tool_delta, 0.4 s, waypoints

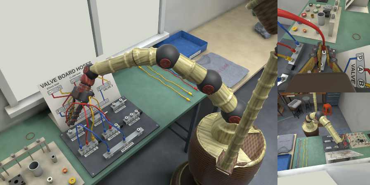R -364 923 758, -40 67 -63, -85 -1 53, 12. Base. Camera 1049, 0 69 72, 100 1 0

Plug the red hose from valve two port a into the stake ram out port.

R493500511500501500488 B500500500
